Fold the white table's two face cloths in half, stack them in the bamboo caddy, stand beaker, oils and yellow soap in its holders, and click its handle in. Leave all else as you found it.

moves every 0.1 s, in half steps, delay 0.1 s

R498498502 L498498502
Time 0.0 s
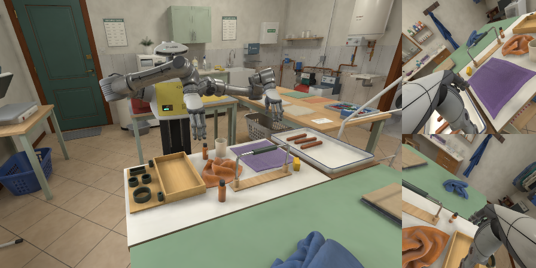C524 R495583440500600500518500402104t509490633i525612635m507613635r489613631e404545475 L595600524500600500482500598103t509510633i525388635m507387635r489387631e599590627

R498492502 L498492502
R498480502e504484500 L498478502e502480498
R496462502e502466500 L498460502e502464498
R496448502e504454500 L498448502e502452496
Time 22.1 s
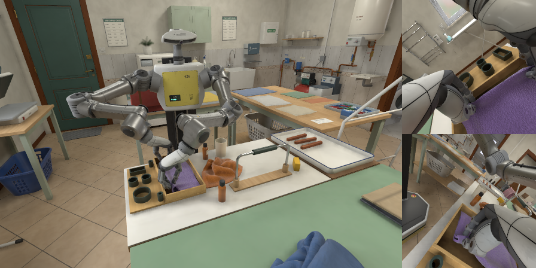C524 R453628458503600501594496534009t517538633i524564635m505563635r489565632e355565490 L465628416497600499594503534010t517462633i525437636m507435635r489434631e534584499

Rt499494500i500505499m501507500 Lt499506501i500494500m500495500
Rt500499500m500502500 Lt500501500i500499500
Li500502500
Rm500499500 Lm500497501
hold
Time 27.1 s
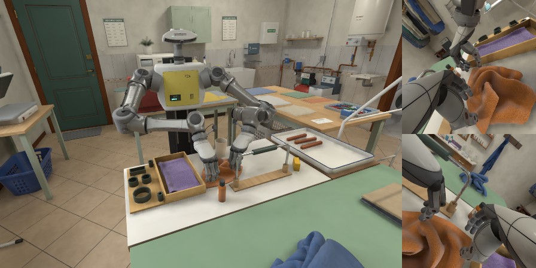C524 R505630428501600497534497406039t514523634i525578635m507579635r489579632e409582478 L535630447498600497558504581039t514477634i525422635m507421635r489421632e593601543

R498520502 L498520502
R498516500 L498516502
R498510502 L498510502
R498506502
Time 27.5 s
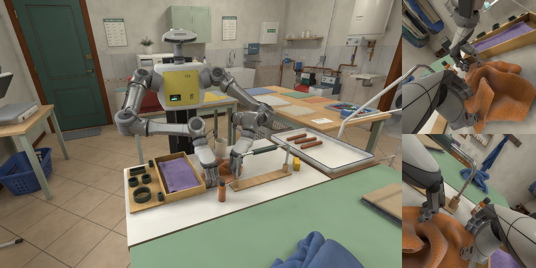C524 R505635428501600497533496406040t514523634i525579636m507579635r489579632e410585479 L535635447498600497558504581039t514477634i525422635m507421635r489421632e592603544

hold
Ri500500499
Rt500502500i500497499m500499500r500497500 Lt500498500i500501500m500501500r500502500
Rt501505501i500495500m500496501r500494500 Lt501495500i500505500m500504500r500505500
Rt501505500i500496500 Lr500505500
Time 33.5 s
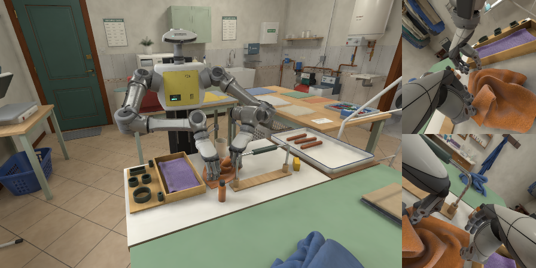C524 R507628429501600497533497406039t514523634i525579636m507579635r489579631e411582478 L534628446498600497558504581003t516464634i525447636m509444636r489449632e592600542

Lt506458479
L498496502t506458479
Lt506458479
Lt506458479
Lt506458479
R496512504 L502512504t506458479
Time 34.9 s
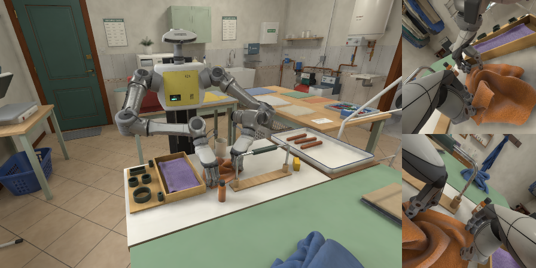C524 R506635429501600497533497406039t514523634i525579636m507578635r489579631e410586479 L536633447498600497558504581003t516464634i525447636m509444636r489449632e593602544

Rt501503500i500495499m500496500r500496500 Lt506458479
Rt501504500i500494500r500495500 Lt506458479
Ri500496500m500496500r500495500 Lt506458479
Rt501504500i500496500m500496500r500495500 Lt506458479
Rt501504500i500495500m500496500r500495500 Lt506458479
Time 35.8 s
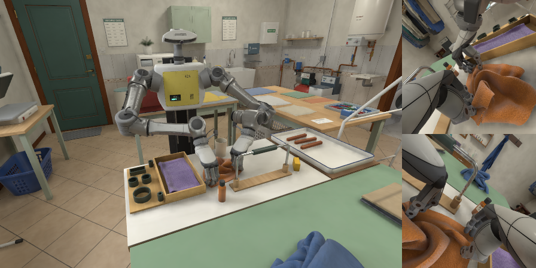C524 R506635430501600497533497406028t514525634i525569635m507570635r489568631e410586479 L536633447498600497558504581003t516464634i525447636m509444636r489449632e593602544

Rt501506500i500495500m500496500r500495500 Lt506458479
Rt501506500i500494500m500496500r500495500 Lt506458479
Rt501506500i500494500m500496500r500495500 Lt506458479
Rt501506500i500494500m500496501r500495500 Lt506458479
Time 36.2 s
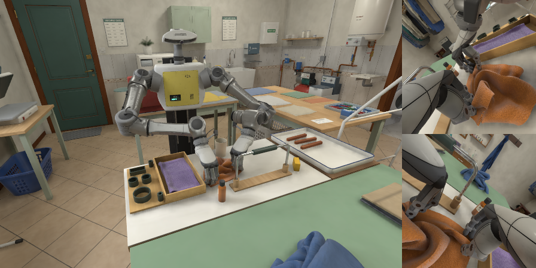C524 R506635429501600497533497406018t515530634i525563636m507565635r489562631e410586479 L536633447498600497558504581003t516464634i525447636m509444636r489449632e593602544

Rt501507500i500494500m500496501r500495500 Lt506458479
Rt501507500i500493499m500495500r500495500 Lt506458479
Rt501507499i500492498m500494499r500495500 Lt506458479
Rt501508499m500494499r500496500 Lt506458479
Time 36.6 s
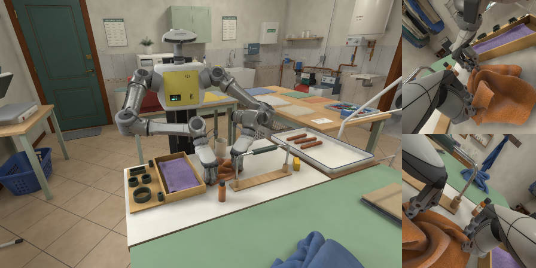C524 R506635429501600497533496406007t516535635i526557636m507560636r489556632e410586479 L536633447498600497558504581003t516464634i525447636m509444636r489449632e593602544

Rt501503499i499496499m500494500 Lt506458479
Ri499499500m499494500 Lt506458479
Rt501508498i498497499m499498499 Lt506458479
Rt503524492i496489495m499494496 Lt506458479
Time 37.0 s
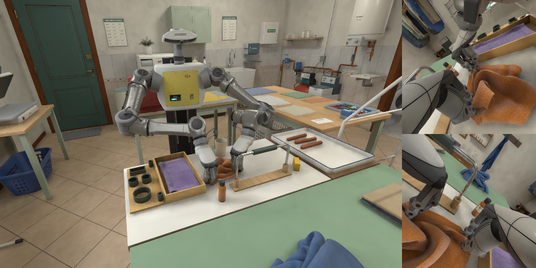C524 R506635429501600497533496406003t516535635i526554636m507555636r489552632e410586479 L536633447498600497558504581003t516464634i525447636m509444636r489449632e593602544

Rt505538484i495481491m499491494 Lt506458479
Rt506544478i494477488m499488493 Lt506458479
Rt506542478 Lt506458479
Rt506541479 Lt506458479
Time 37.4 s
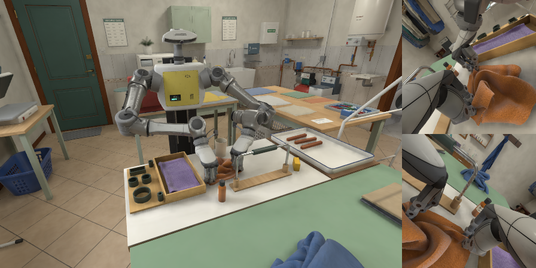C524 R506635430501600497533496406000t517539634i525554636m504554635r489552632e410586479 L536633447498600497558504581003t516464634i525447636m509444636r489449632e593602544

Rt505541479 Lt506458479
Rt505541479 Lt506458479
Rt505541479 Lt506458479
Rt505541479 Lt506458479
R496502502t505541479 Lt506458479
R498498502t505541479 L498496502t506458479
R500488502t505540479 L496488500t506458479
R504474504t505540479 L492480498t506458479
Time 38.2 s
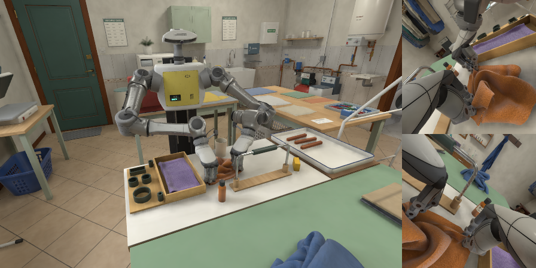C524 R506635429501600497533497406000t517540634i525555636m504554635r489551632e410586479 L536632447498600497558504581003t516464634i525447636m509444636r489449632e593602544

R504464506t505540479 L490476497t506458479
R504464506t505540479 L490478499t506458479
R502476506t505540479 L494484500t506458479
Rt505540479 L496492500t506458479
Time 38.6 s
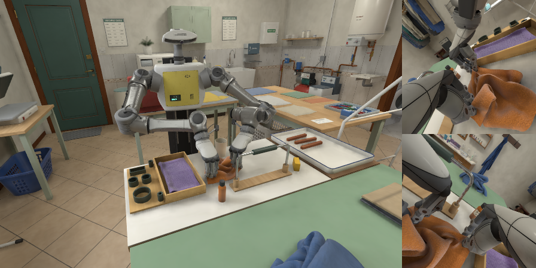C524 R507629430501600496533496406000t517540634i525555636m504554635r489551631e411583478 L534628446498600497558504581003t516464634i525447636m509444636r489449632e592600542

R500496502t505540479 Lt506458479
Rt505540479 Lt506458479
Rt505540479 Lt506458479
Rt505540479 Lt506458479
R496492504t505540479 L498490504500502500500t506458479
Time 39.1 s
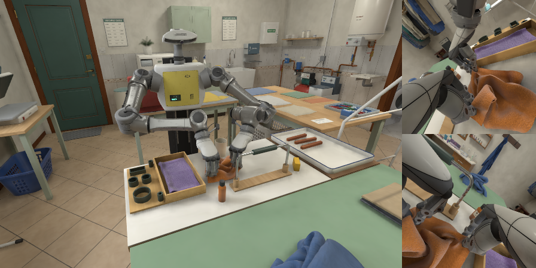C524 R507628430501600497533497406000t517540634i525555636m504554635r489551631e411582478 L534628446498600497558504581003t516464634i525447636m509444636r489449632e592600541

R496470508t505540479e498482494 L498466508502502500500t506458479
R493442514500502500500t505540479e497468490 L497438512504502500500t506458479
R491414522t505540479e493458488 L499412516506502500500t506458479
R488400527502502500500t505540479e495450486 L499394518506504500500t506458479
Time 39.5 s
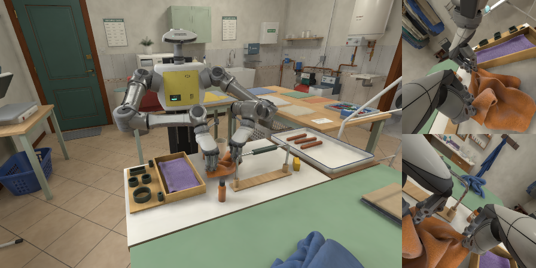C524 R507620432501600497532496405000t517540634i525555636m504554635r489551631e410579477 L534620447497600499559502581003t516464634i525447636m509444636r489449632e594596540

R490392528t505540479e499444486 L497386520508504500500t506458479
R490392528502502502500t505540479e505440486 L497384522508504500500t506458479
R490390528504502502500t505540479 L499384522508504502500t506458479
R490390528t505540479 L499384520508504502500t506458479
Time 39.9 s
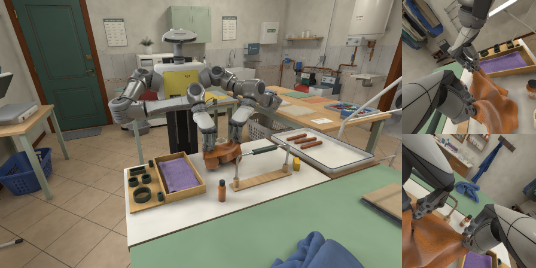C524 R505599438501600497531497405000t517540634i526555636m504554635r489551631e409568474 L534597452497600503561499579003t516464634i525447635m509444636r489449632e597584535

R490390528t505540479 L499382520508504502500t506458479
R492392532502502500500t505540479 L499384524508506500500t506458479
R500394540t505540479e520434495 L506388532508506500500t506457479
R511402553502502502500t505540479e524424497 L519398545508504502500t506457479
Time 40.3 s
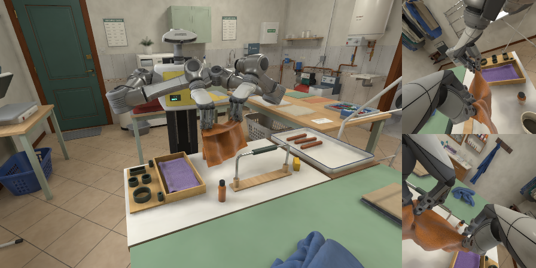C524 R504577443501600499530499405000t517540634i526555636m504554635r489551631e410556472 L534573456496600509564496577003t516464634i525447635m509444636r489449632e598569530

R528416568t505540479e532402504 L535414562508504502500t506457479
R542432578t505540479e534398508 L548430575508504502500t506457479m496515492
R553456587t505540479e545404515 L557454585508504502500t506457479
R561472592t505540479e557416519 L563470588508504502500t506457479
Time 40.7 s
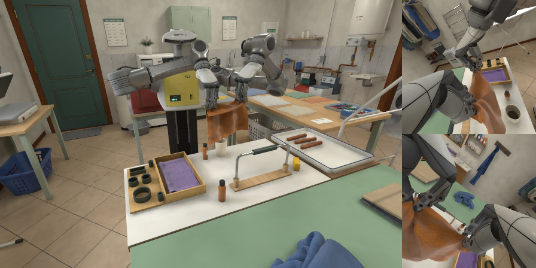C524 R510561457500600499529499404000t517540634i526555636m504554635r489551631e416537473 L542557469495599514566493575002t516464634i525447636m510444636r489449632e603558535

R565484592502500500500t505540479e565424526 L567486592508506502500t506457479
R567486590t505540479e575442528 L569488590508506504500t506457479
R567488592t505540479e576442534 L567490592508504504500t506457479
R567488594t505540479e578448538 L567490592508504502500t506457479
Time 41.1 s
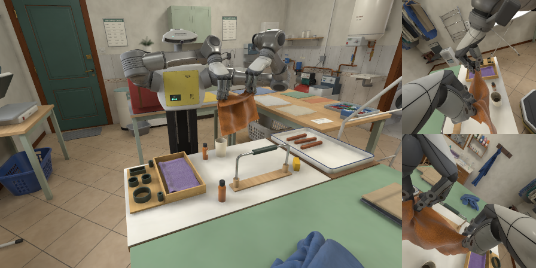C524 R525558476499600500529500404000t517540634i526555636m504554635r489551631e429521478 L557553488493598518568492573002t516464634i525447636m510445636r489449632e613556552

R565488594t505540479e578464538 L567490592508504502500t506457479
R563500590t505540479e582486537 L565502590508504502500t506457479
R556528581t505540479e572482540 L560530581506504502500t506457479e513518595
R544558569t505540479e556468541 L546560569506504500500t506457479e507544583
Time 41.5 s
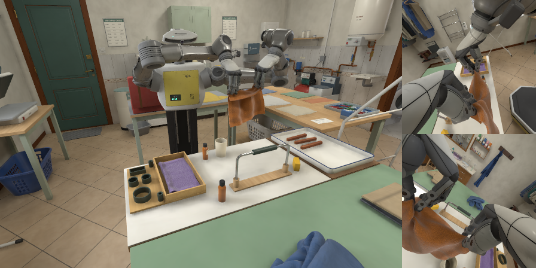C524 R539557495500600500529500404000t517540634i526555636m504554635r489551631e446513486 L570553507491597522570490571002t516464634i525447636m510445636r489449632e619553574

R522586543t505540479e535488524 L526588544t506457479
R505602520t505540479e524528501 L507606522t506457479
R496612504t505540479e519558487 L498616508t506457479
R498612496t505540479e519566485 L500614498t506457479
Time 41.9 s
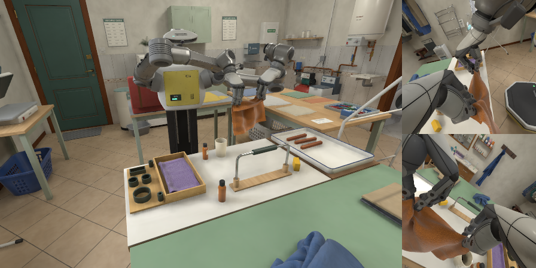C524 R544576503500600500529500404000t517540634i526555636m504554635r489551631e454511491 L575572515491597524571489570002t516464634i525447636m509445636r489449632e620565587

R505606484t505540479e517570485 L507608484498504500500t506457479
R510598470t505540479e513566487 L512602467494508500500t506457479
R517588451t505540479e509562488 L519590445490512497500t506457479
R520578435t505540479e507558490 L524580431488514497500t506457479i493524487
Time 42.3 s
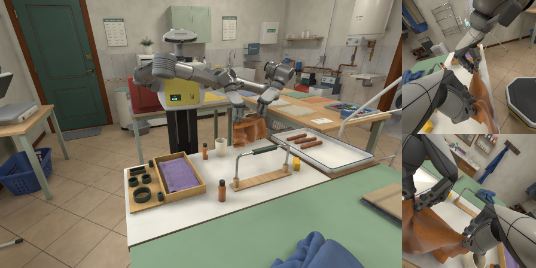C524 R546598498499600500530500404000t517540634i526555636m504554635r489551631e458524488 L578594510491597523573491567002t516464635i525447636m509445636r489449632e617580590

R522572427t505540479 L526574425486516497500t506457479
R524568427t505540479e508570494 L526572423486514497500t506457479
R524560429t505540479 L526566427486514497500t506457479
R522554431t505540479 L526560431488514497500t506457479
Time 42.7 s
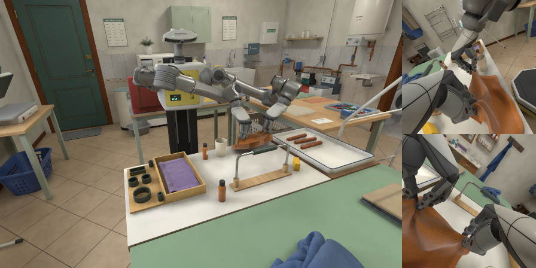C524 R551614484499600501529501404000t517540634i526555636m504554635r489551631e459537486 L584611494494599516580495560002t516464634i525446636m509444636r489449632e613590581

R520546435t505540479 L524552435488512495500t506457479
R518542437t505540479 L524546437488512495500t506457479
R520538437t505540479 L524542437488512495500t506457479
R520536435t505540479 L524542435488512495500t506457479
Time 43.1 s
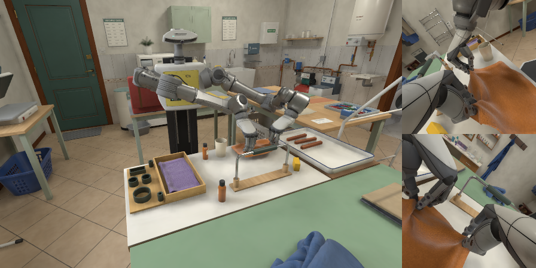C524 R556624470499600501530501405000t517540634i526555636m504554635r489551631e461547487 L589622480497600509585498552002t516464635i525446636m509444636r489449632e609595570

R520534435t505540479e525534519 L524542435488512495500t506457479
R517532439t505540479 L521538439490512497500t506457479
R515526449t505540479 L519532449490510497500t506457479
R510520463t505540479 L514524463492508496500t506458479
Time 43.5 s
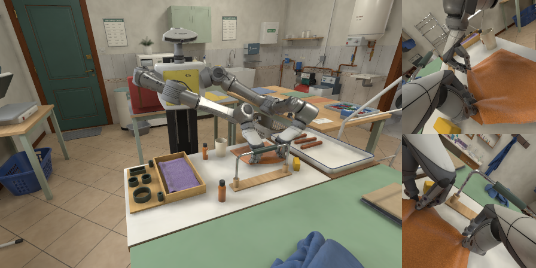C524 R560632457499600501530501404000t517540634i526555636m504554635r489551631e465554490 L594631466498600503589500545002t516463635i526446636m509444636r489449632e604596559

R505508478t505540479 L507510482t506458479
Rt505540479 Lt506458479
R496496500t505540479 Lt506458479
Rt505540479 Lt506458479
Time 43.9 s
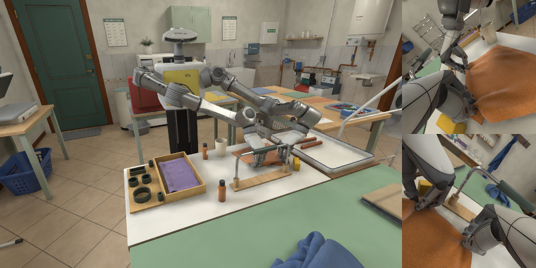C524 R561634453500600500530500404000t517540634i526555636m504554635r489551631e468558492 L595634463500600500590499543002t516463635i526446636m509444636r489449632e602596554

Rt505540479 Lt506458479
Rt505538481i494477489r500501500 Lt505460481i493523488m496514493r500499500
Rt502523490i497490495m502499498r500505500 Lt503474490i497510495m497505496r499491501
Rt499499498i500512501m502514501r500522503 Lt499499498i500489500m498488499r500480501
Rt497485500i500521500m501524502r500521500 Lt498513500i500478500m499481500r500477500
